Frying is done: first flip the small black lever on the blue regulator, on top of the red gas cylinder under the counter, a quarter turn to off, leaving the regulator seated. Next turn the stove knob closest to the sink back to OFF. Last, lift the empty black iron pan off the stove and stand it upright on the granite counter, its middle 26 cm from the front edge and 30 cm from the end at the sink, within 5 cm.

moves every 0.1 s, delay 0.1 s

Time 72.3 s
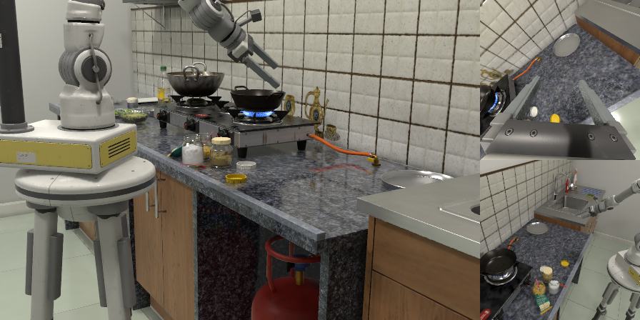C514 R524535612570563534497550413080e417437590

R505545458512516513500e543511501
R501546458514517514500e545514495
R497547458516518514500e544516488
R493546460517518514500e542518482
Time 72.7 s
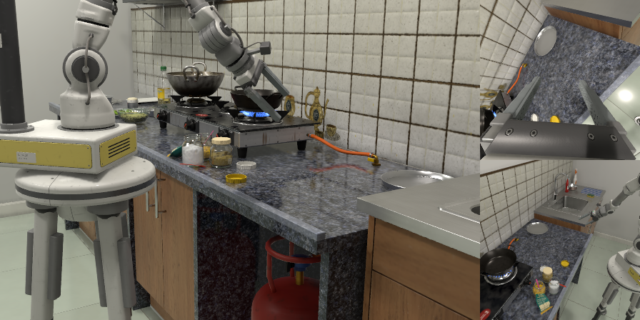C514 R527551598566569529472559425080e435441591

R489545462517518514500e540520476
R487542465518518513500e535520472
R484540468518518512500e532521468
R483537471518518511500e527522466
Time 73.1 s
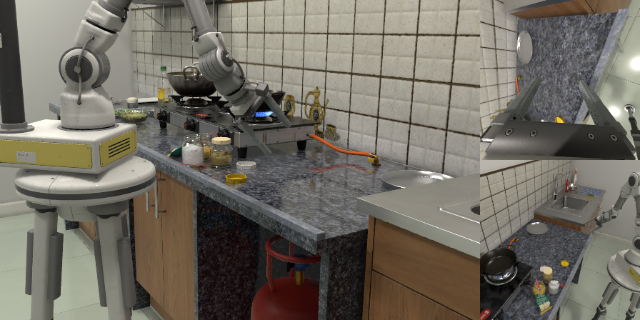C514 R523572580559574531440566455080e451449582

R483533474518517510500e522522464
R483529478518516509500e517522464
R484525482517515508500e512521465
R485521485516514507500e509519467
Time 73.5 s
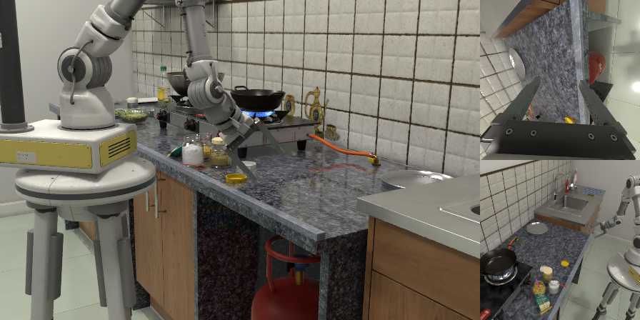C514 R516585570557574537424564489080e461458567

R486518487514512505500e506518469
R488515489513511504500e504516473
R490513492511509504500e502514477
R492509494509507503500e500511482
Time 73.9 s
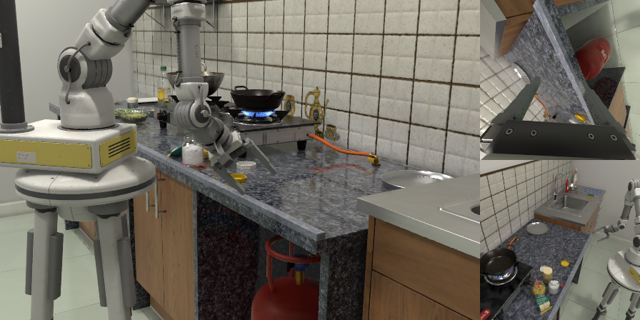C514 R510593564558570541420557516080e463465555

R494506496507505502500e500508486
R496504497504504502500e499505491
R498502499502502501500e500502496
hold
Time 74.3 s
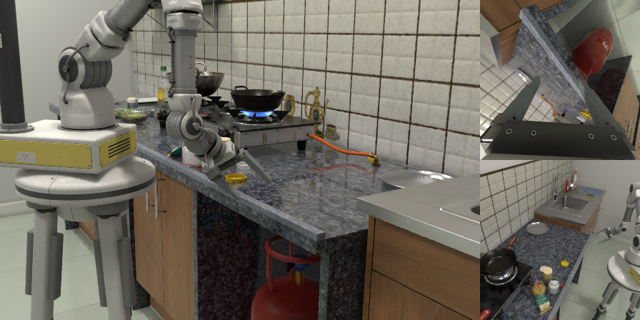C514 R508596562559568544420552528080e463469549

R500500500
hold
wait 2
R500502500
R500507500e500506500
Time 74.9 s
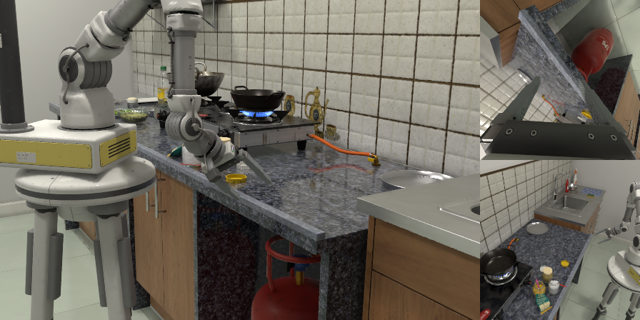C514 R508596562559568544420552529080e463469549

R500512500e499512500
R500516500e499517500
R500519500e500519500
R500524500e502524499
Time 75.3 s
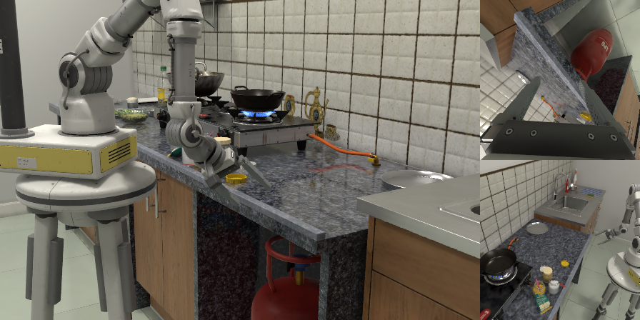C514 R508600562559568544420552529080e463473548

R500528500e503527498
R500526500e502526498
R500523500e501523500
R500521500e500521500
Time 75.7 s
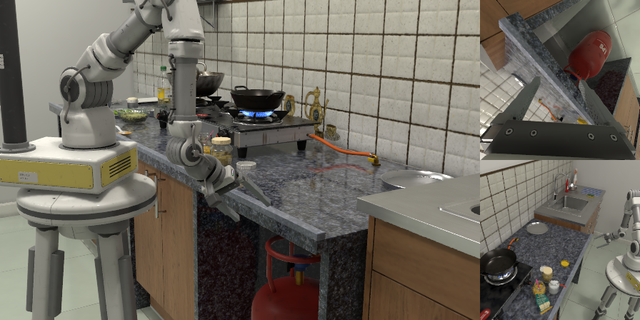C514 R508611562559568544420552529080e464483548

R500520500e499520500
R500521500e500521500
R500521500e500521501
R500521500e499521501
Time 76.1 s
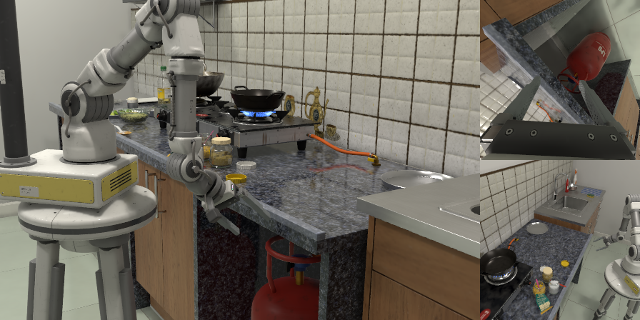C514 R508619562559568544420552529080e464492548

R500521500e499521500
R500521500e500521500
R500521500e500521500
R500522500e500522500
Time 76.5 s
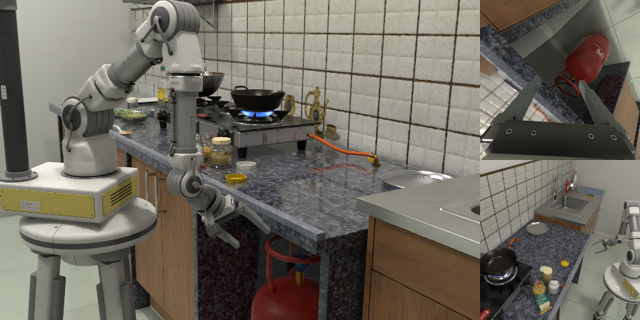C514 R508628562559568544420552529080e464501548

R500522500e500522500
R500523500e500523500
R500523500e500523500
R500523500e500523500
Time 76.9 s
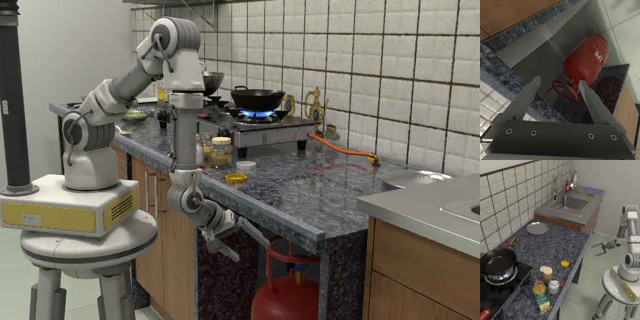C514 R508636562559568544420552529080e464510548

R500522500e500522500
R500522500e500522500
R500521500e499521501
R500522500e499522501
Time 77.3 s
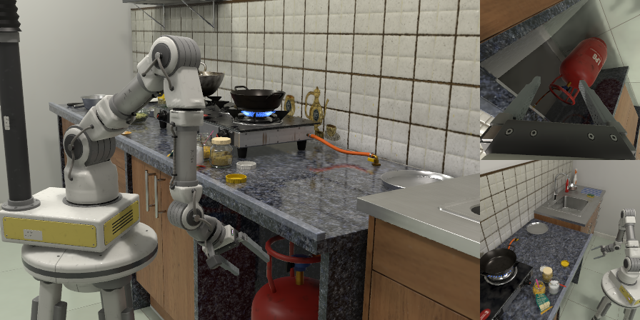C514 R508646562559568544420552529080e464519548

R500523500e500523500
R500523500e500523500
R500521500e499522500
R500519500e498519501
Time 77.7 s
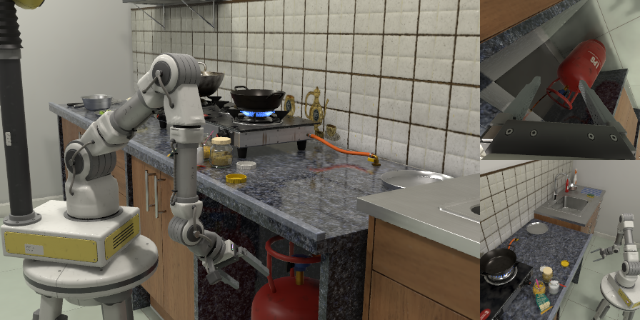C514 R508655562559568544420552529080e464528548

R500516500e497516502
R500511500e498511502
hold
hold
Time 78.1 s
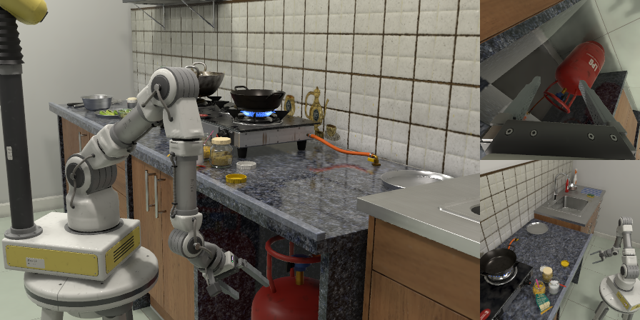C514 R508662562559568544420552529080e463535549

hold
hold
hold
R501504508504501500496
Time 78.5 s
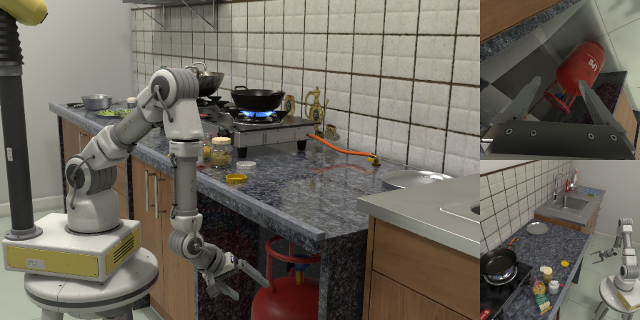C514 R508662562559568544420552529080e463535549

R502509517508502499489
R503514528513502499500
R504517534516503499492
R505519539519503499500
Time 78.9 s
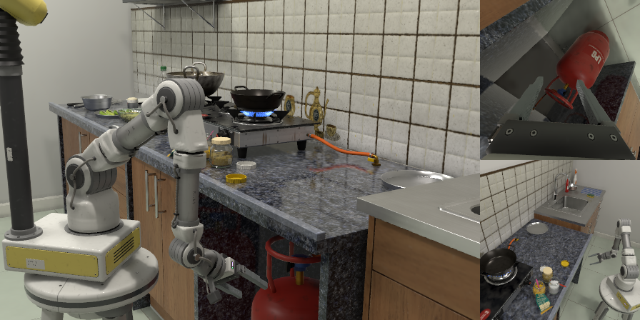C514 R509666570561561550421549537063e467540546

R505519540520504499492
R505518541520504499500
R506518541519504499493
R507518542519503498500e513552488
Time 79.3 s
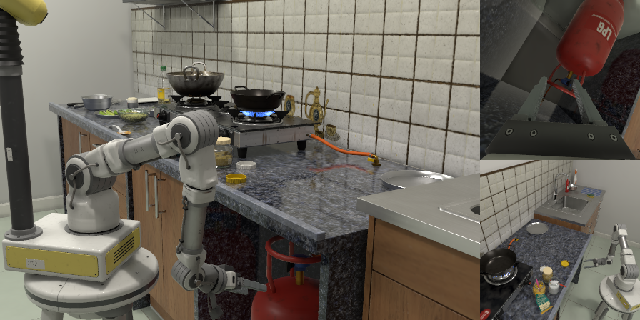C514 R511673586565545562424537553047e474557540

R508517544520503498492
R509516546520504499500
R511514549519504499492
R514512551518503499500
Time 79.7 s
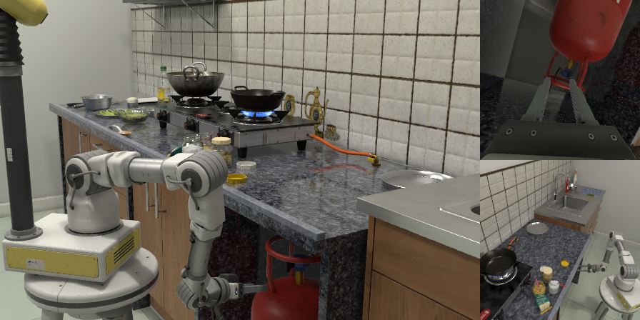C514 R515680605569525568427522565032e479579537

R516509553518503499494
R518506553516503499500e508546518
R517504550514503499497
R515503540511502499500
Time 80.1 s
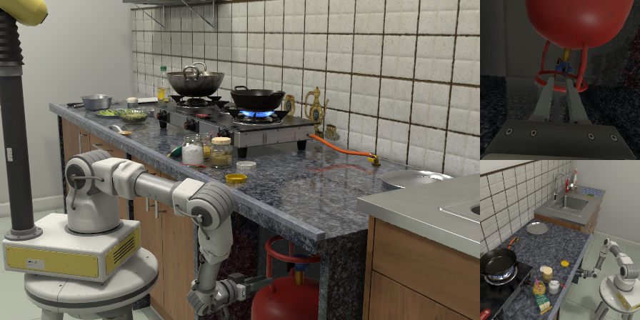C514 R521683626572507569431507572021e484600544

R510502529508501500500
R506501516504501500500
R502500507502501500500
hold
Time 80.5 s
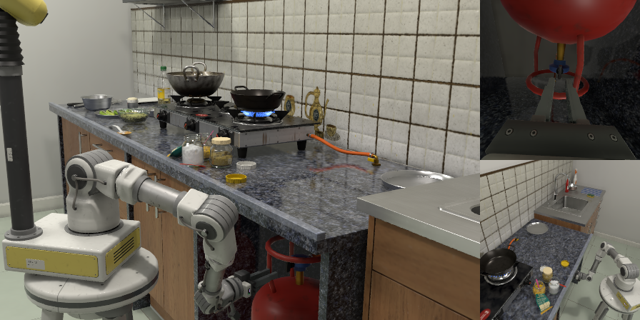C514 R525684636574500568432500574021e485610550

hold
hold
R507500506500499500500
R515499512
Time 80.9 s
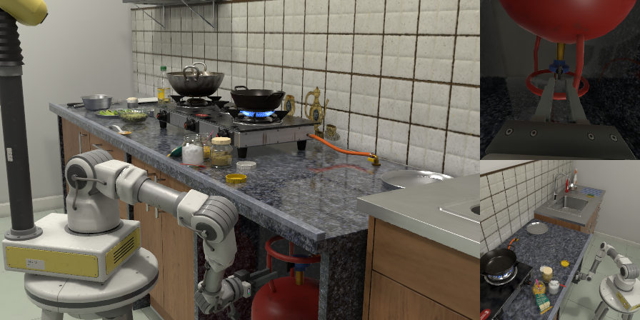C514 R525684637574500568432500574021e485610550

R520499518500499500500
R521499519
R520500520
R519500518500502500500e503504511
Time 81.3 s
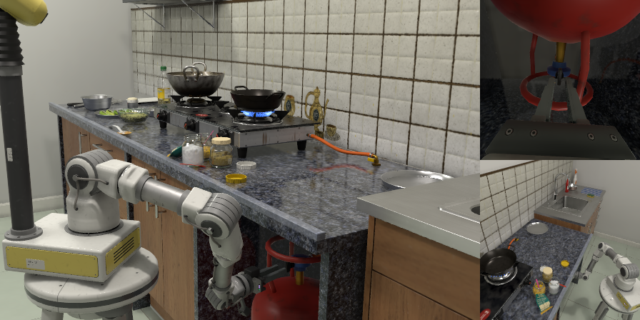C514 R533684644573500569431500573021e488610555

R514500514500503500500
R510500508500504500500
R504500504
hold
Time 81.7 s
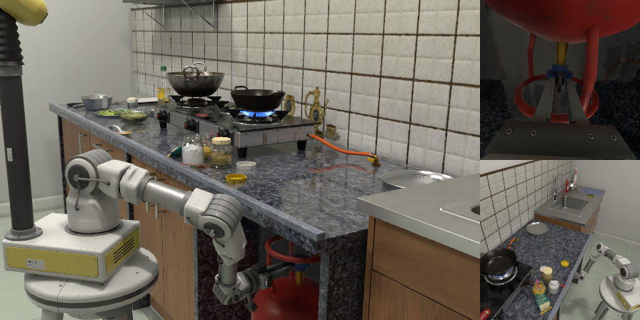C514 R538684648575500566434500575021e489612559

R500500500
R500500500500500500479
hold
hold
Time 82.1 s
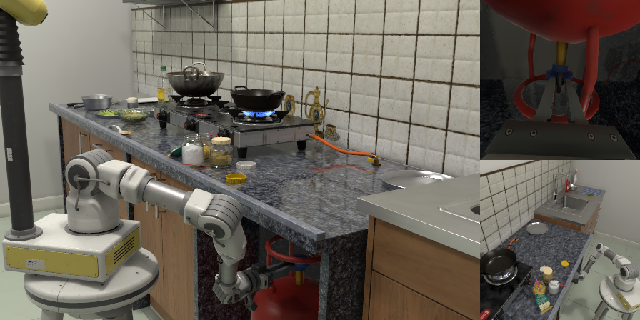C514 R539684649576500565435500576012e489612560

hold
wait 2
R500500501508500508500
R500500501518500517500
R500500501529500526500
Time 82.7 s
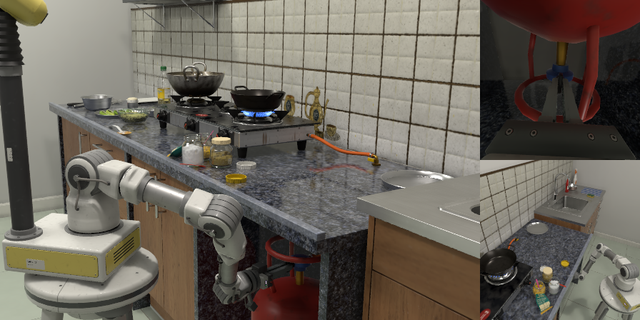C514 R539684649576500565435499576008e488613559

R500500501537500532500
R500500501542500537500e486518478
R500500500543500538500
R500501500542499537500
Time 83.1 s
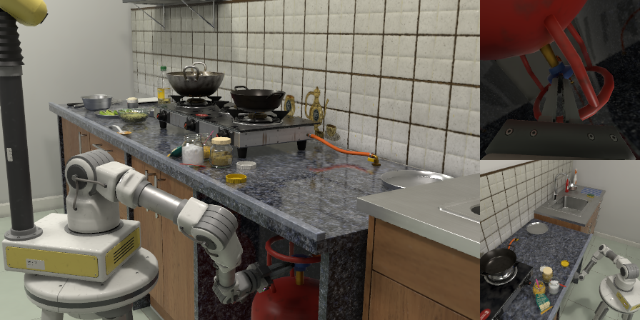C514 R539683649576500565450437559008e484618552

R500501500540499535500e490511489
R500501500534499530500e496504496
R500501500526499523500
R500501500515499513500
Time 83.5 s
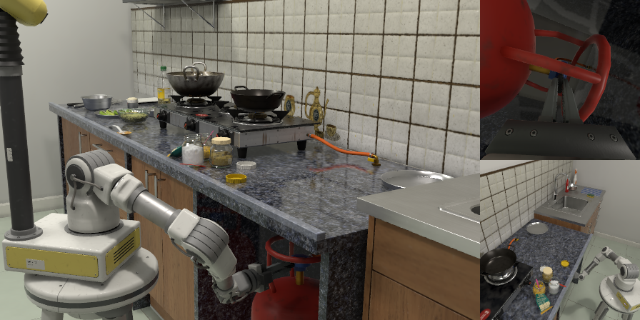C514 R539683649576500565489401512008e480623548

hold
R500501500501499501500
hold
hold
R500501500500500501512
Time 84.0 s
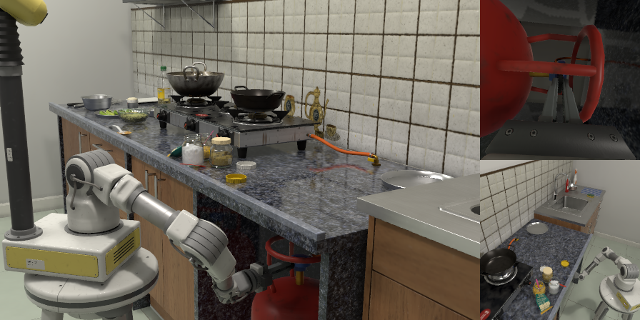C514 R539683649576500565501400499008e479624547

hold
hold
hold
R496500496
R488500490
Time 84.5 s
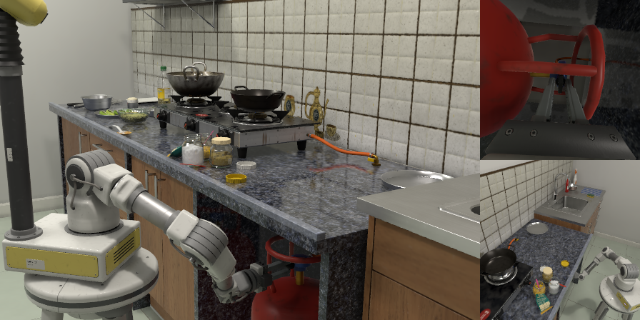C514 R539684649576501565501400499020e479624547

R479500482500500499500
R472500475
R471500474499500499500
R474500478
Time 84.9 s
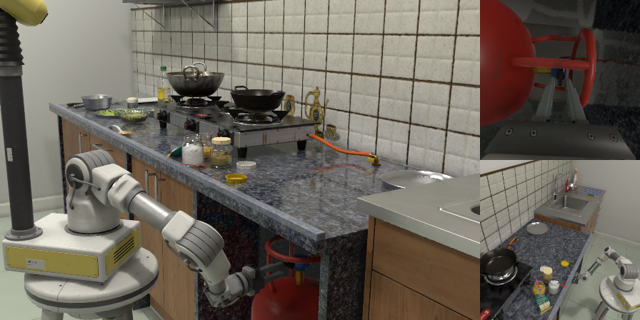C514 R531684642576500565501400499020e476623541

R483500485
R492500493
hold
R500500500
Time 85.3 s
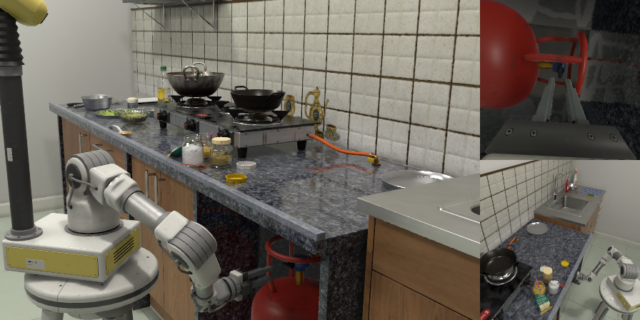C514 R524684636576500565500400500020e473621536

hold
R500500499
R500500494499501503500
R499501487498502507500
R497501478496504513500
R495502471494505518500
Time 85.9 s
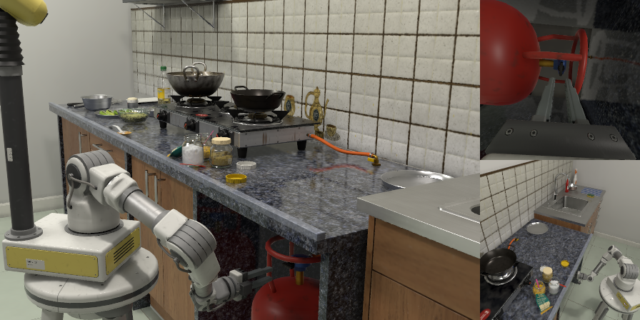C514 R524684633577504564505400501020e473619534

R494501465493507521500
R493501462493507522500
R491500458493508522500e492446483
R490497453492508522500
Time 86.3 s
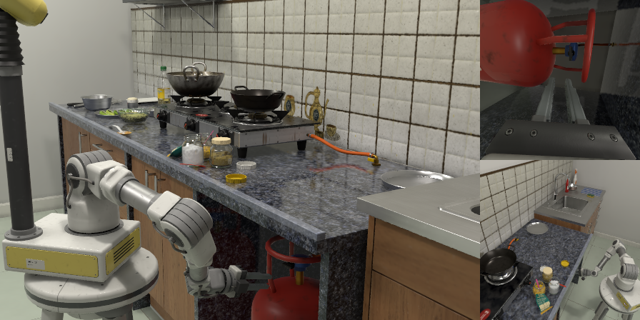C514 R521684620577531556532406508020e471602526

R487491447492507520500
R485484441491506518500
R482477439491503512500
R482472442491501506500
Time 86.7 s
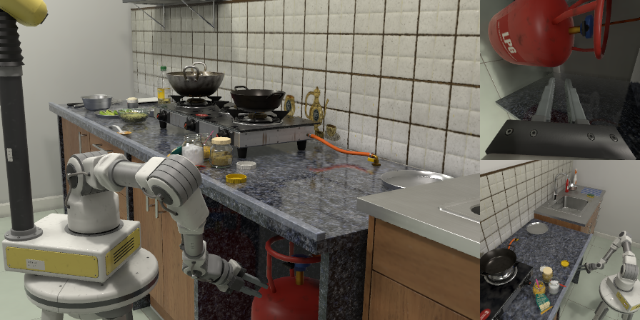C514 R516681599570557543558419513020e465575521

R482469444492500501500
R483470449493499499500
R486476460495499499500
R491483472497499499500
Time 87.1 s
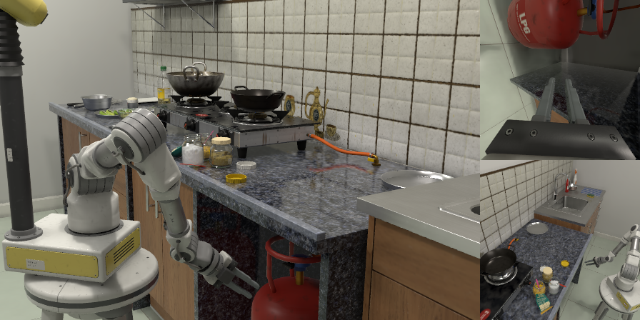C514 R508669576567565536561424522020e446553517

R496491486
hold
hold
hold
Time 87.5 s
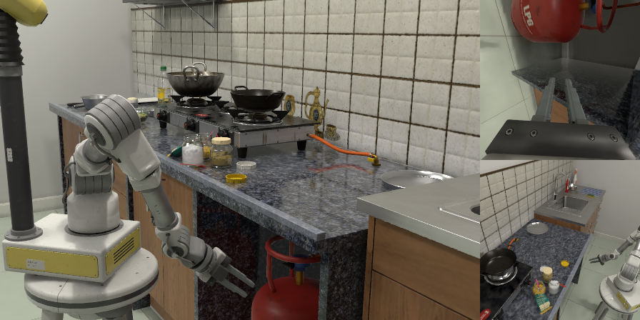C514 R506664569567565535561424524020e437548515

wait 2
R500498500e501498500
R500493500e500493500
R500488500e500488500
R500483500e500483500
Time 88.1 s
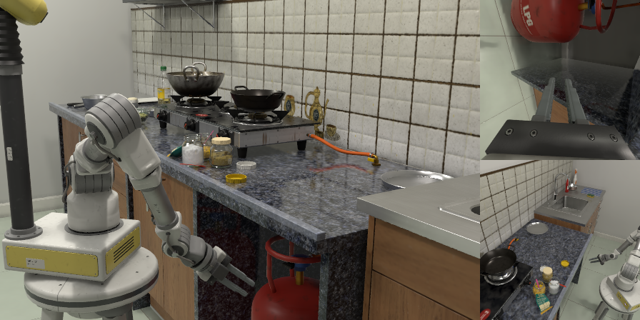C514 R506663569567565535561424524020e437547515

R500478500e500478500
R500474500e498474501
R500474500e497474501
R500476500e498476501
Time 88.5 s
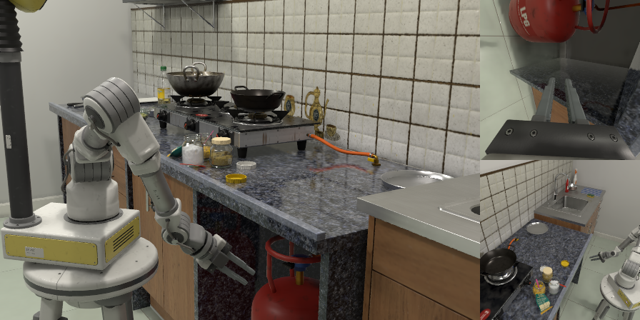C514 R506655569567565535561424524020e437538515

R500478500e500478500
R500479500e500479500
R500480500e500480499
R500479500e500479500
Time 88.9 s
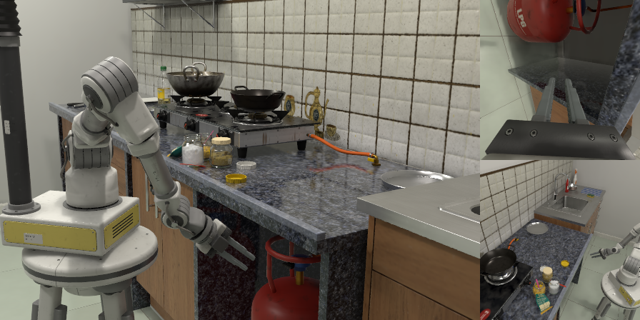C514 R506645569567565535561424524020e436529516

R500478500e500479500
R500479500e501479500
R500479500e500479500
R500479500e500479500
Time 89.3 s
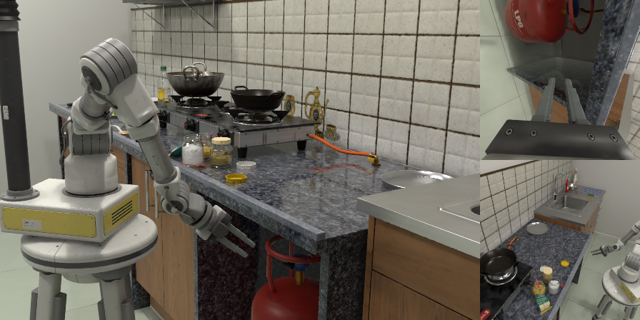C514 R506636569567565535561424524020e436520516

R500479500e500480499
R500478500e501479499
R500476500e500476500
R500476500e500476501
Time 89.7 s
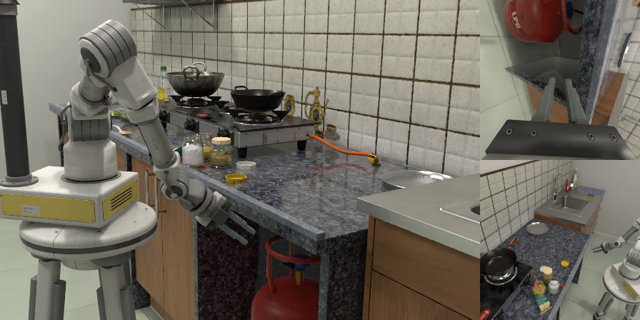C514 R506628569567565535561424524020e436511515

R500477500e500477500
R500478500e500478500
R500479500e500479500
R500479500e500480500
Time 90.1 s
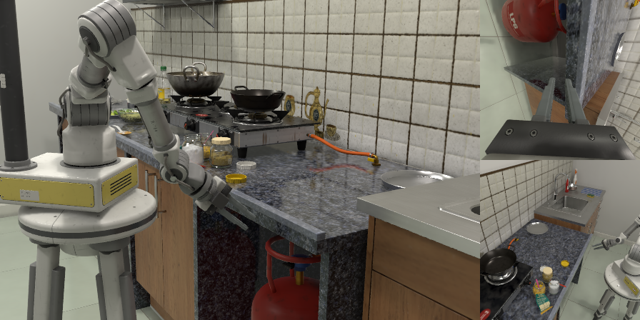C514 R506618569567565535561424524020e436502515

R500479500e501479499
R500478500e501478499
R500480500e502480499
R500483500e503483498
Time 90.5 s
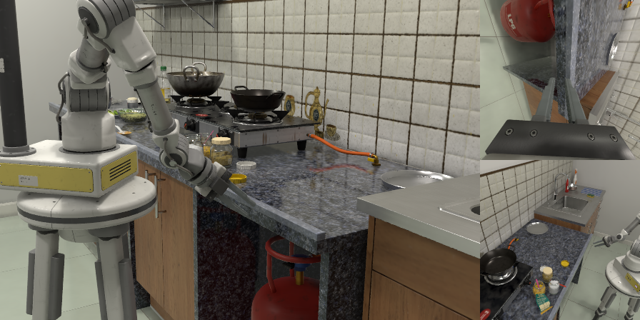C514 R506611569567565535561424524020e436493515

R500489500e503488499
R500494500e501494500
Re500498500
hold
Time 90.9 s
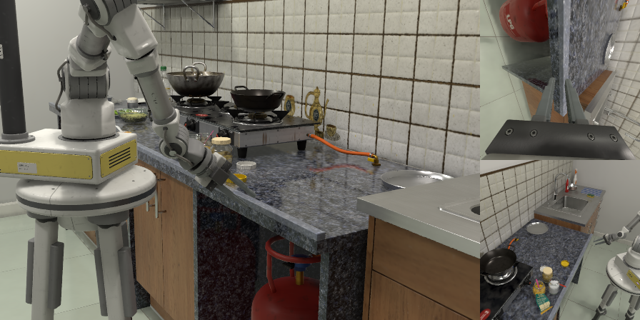C514 R506605569567565535561424524020e437488515

hold
hold
R503497511501500501503
R506494525502499502509
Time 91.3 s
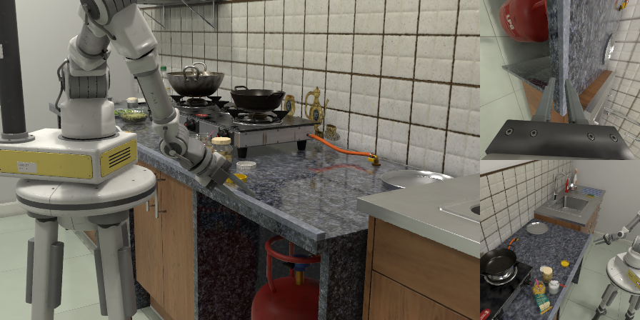C514 R506605569567565535561424524020e437488515

R510492544505498504500
R512491558507497505507
R513490568508496506500
R513488571509496506505
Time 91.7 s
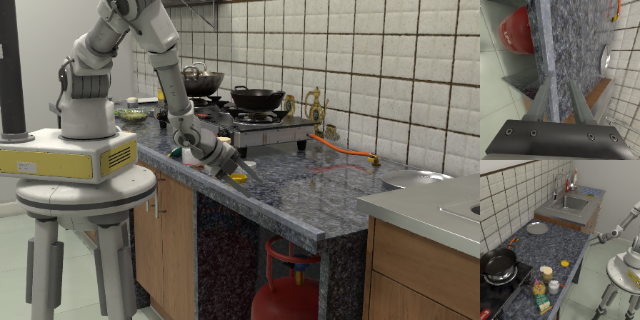C514 R510601588562566542564426521036e447486522

R511485571509498505500
R508483571509500505503
R505479571509502505500
R502476569509504505500
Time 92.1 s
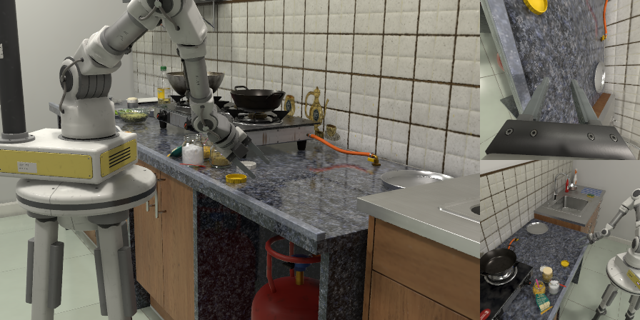C514 R514596617556565551570429513044e462484536

R498474567509506504500
R496472566508508504500
R493470565508510504500
R491468564508511504503
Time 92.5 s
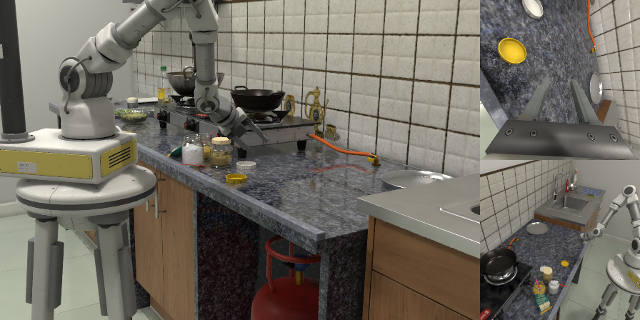C514 R514585644557562553574433498044e470478556

R490467562508512503500
R489467562508512503500
R489466562508512504500e491486550
R488467561508512504500e490489547
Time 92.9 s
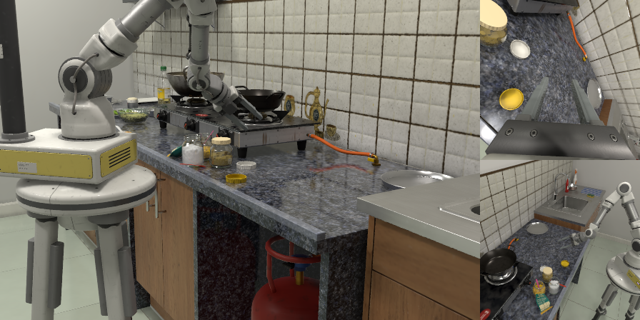C514 R510573666562560551576437481047e470470579

R488466561508513504500e489493546
R488467561508513503500e490496546
R487468561507513503500e492501546
R486470562507513503500e494507548
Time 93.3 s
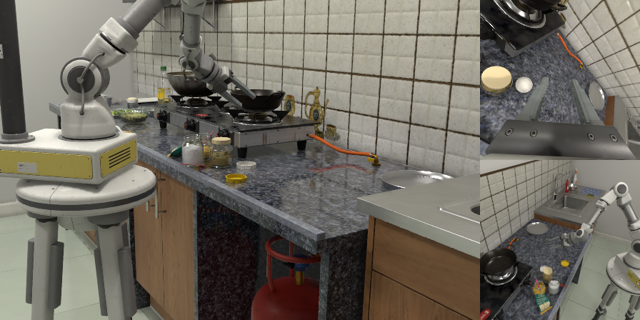C514 R505558694568557545573445459047e465466598

R483477564506513503500e495515553
R479485563505514502500e493522561
R472500559501515500500e489531569
R466513554498515499500e482539574
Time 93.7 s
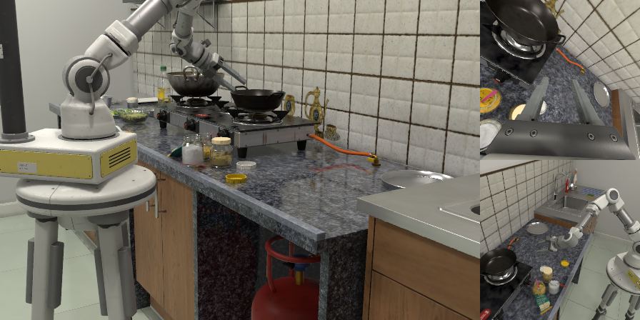C514 R497550720574557535565452441047e463472620

R462529545495514498500e476545573
R461540535493512496500e470549568
R460549526490511495500e465554562
R461553521489510495500
